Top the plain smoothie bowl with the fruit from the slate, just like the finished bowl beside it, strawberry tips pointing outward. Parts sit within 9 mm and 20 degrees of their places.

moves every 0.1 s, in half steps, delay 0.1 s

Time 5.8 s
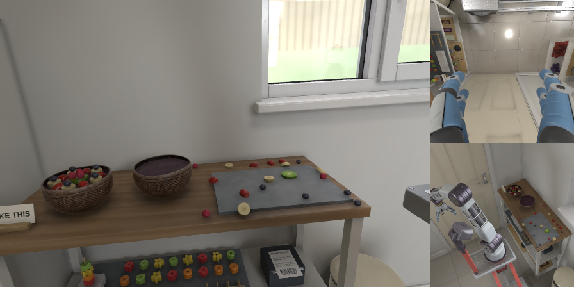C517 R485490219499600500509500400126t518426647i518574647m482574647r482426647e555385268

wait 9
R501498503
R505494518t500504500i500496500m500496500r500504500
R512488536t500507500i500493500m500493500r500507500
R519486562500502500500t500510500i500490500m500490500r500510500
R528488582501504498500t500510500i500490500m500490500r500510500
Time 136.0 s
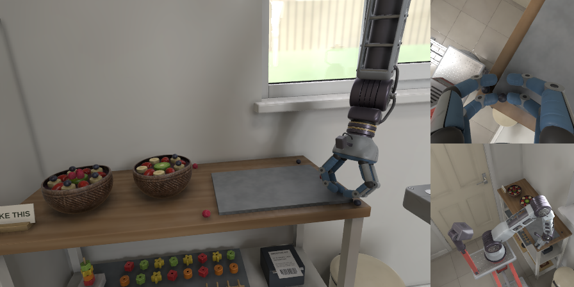C517 R577577386473594479440500580014t518485630i518515630m482515631r482485631e593425377

hold
hold
hold
R500498500
R498494499
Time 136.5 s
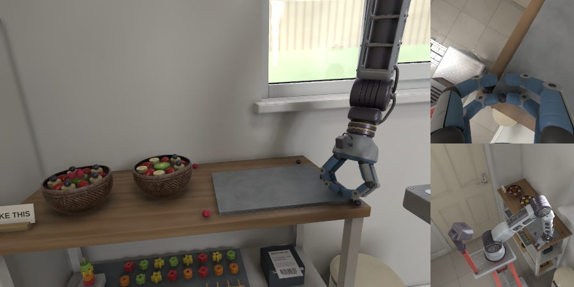C517 R577577386473594479440500580010t518486629i518512629m482513630r482486630e593425377

R496482500
R486470502
R463454503
R437446503
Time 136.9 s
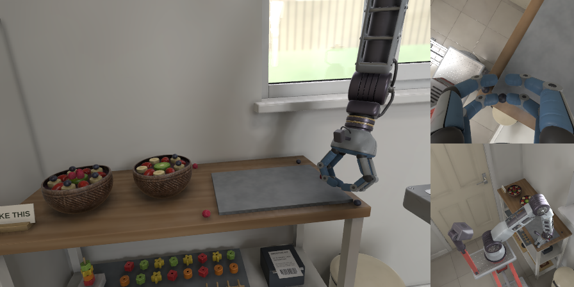C517 R575572387473594480440500580010t518486629i518512629m482513630r482486630e591422375

R416446505
R404452508
R399458508
R396466509
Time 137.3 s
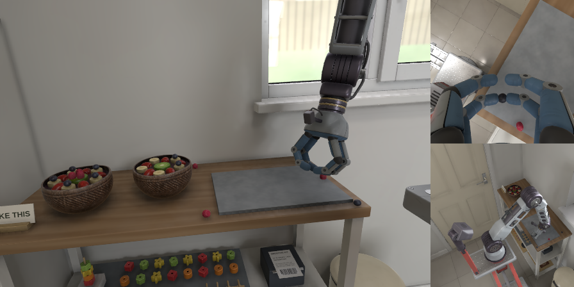C517 R554560388473594480440500580010t518486629i518512629m482513630r482486630e575412366

R395472508
R392476509
R392480509
R392484509
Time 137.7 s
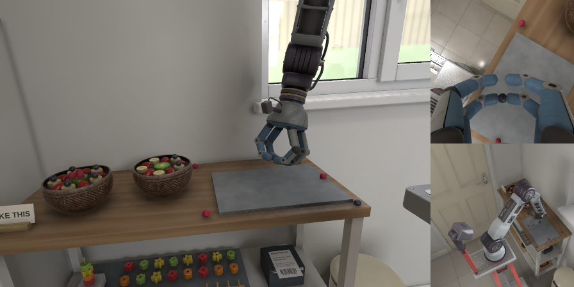C517 R534555390473594480440500580010t518486629i518512629m482513630r482486630e565411363

R392486509
R390488508
R392490509
R392492509
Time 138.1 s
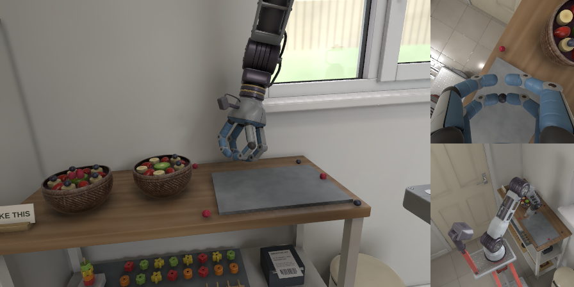C517 R510552391473594480440500580010t518486629i518512629m482513630r482486630e551412359

R392494509
R389496510
R389498510
R391498510
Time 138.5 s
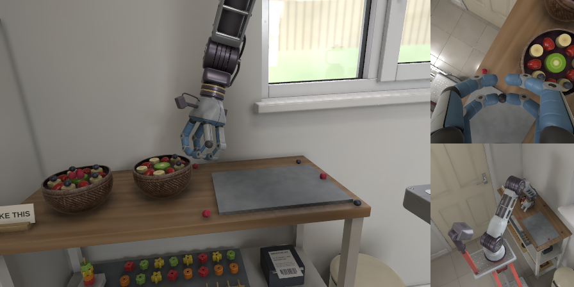C517 R486551393473594480440500580010t518486629i518512629m482513630r482486630e539417357

R396500509
R404502508
R422502505
R445500505
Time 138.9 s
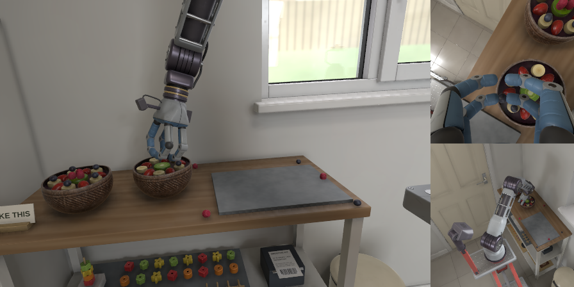C517 R463551395473594479440500580010t518486629i518512629m482513630r482486630e526427356

R472500502500498500500
hold
hold
hold
hold
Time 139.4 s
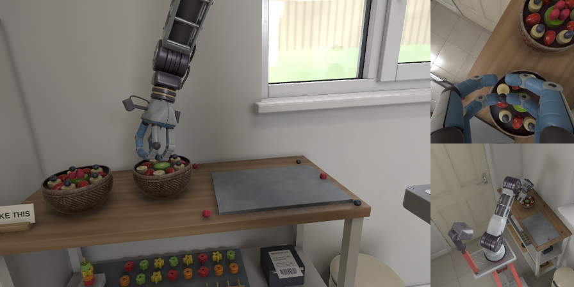C517 R459551395473594479440500580010t518486629i518512629m482513630r482486630e524429356

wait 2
R500504500
R497516501
R494528499501502503500
R495530497
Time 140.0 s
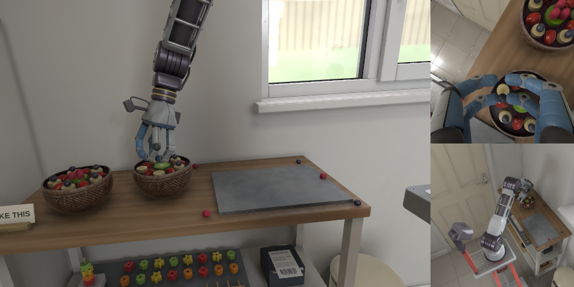C517 R459552395473594479440500580010t518486629i518512629m482513630r482486630e524430356

R498526499
R498520499
R500512500
R499504502t500498500i500502500m500499499r500501499
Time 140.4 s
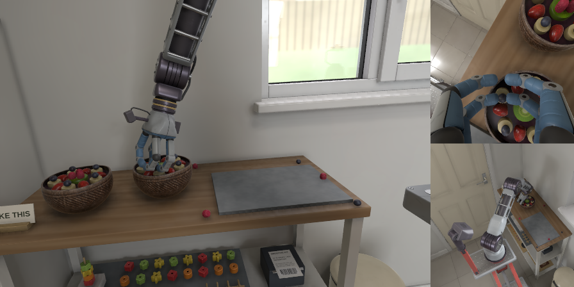C517 R458558395472594480440499580010t518486629i518512629m482513630r482486630e522433358

Rt500496501i500505501m500503500r500497500
R500500500t500495501i500507501m500506500r500495500
Ri500506501m500506501r500494501
Rr500496501
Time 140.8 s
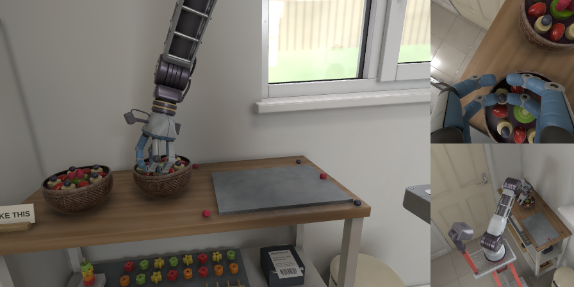C517 R458559395472594480440499580019t518482630i518517630m482517630r482483630e522434358

hold
hold
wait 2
R503484499
R512468499500498500500t500499500i500501500
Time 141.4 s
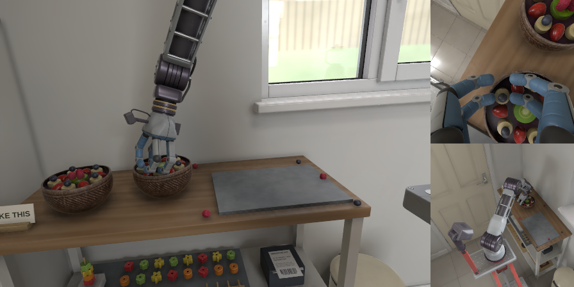C517 R459559395472594480440499580022t518481630i518519630m482520631r482481631e522433358

R541466493500494500500
R572476488500490500500
R594484484500486500500
R603494484498482499500
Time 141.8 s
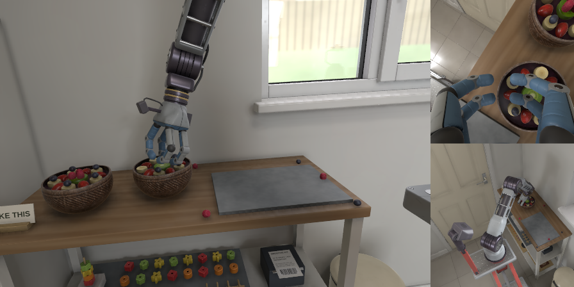C517 R472552393473594478435499576024t518480630i518520631m482520631r482481631e530423356

R605500483498478499500
R603504482500474500500
R603508482501472498500
R603510484501472498500
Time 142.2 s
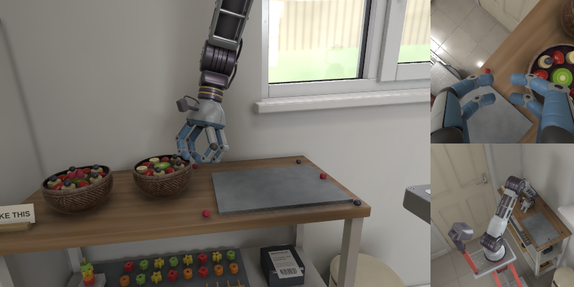C517 R495553389477594474422499563024t518480630i518520631m482520631r482480631e540417358

R603512484498470499500
R603514484498468499500
R603516484501468498500
R603516482501468498500
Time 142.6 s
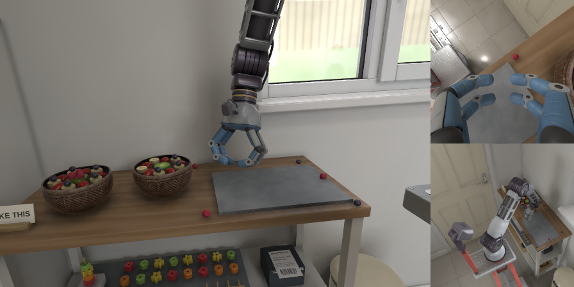C517 R514555386483594470411499546024t518480630i518520631m482520631r482480631e547416360

R603518484498468499500
R602518486498468499500
R603520484501468498500
R603520484501470498500
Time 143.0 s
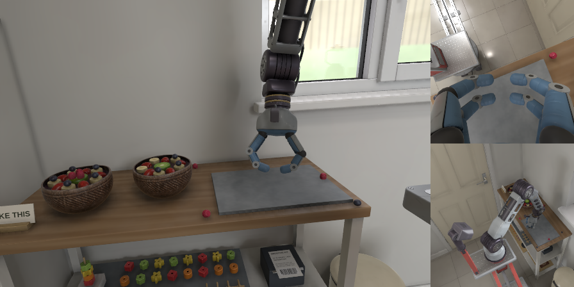C517 R537559383491594466403499524024t518480630i518520631m482520631r482480631e556415364

R600522485501472498500
R600522485501472498500
R602524486501474498500
R602524486498478499500
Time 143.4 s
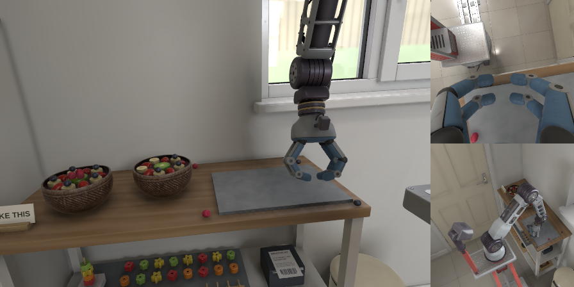C517 R562564379499594466400499501024t518480630i518520631m482520631r482480631e569416369

R597526486498482499500
R589524489501484498500
R569520490501490498500
R547514494501494498500
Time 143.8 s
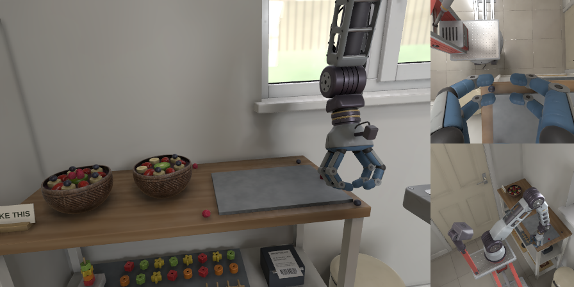C517 R581569376502594465401499490024t518480630i518520631m482520631r482480631e581419372

R526508497
hold
hold
hold
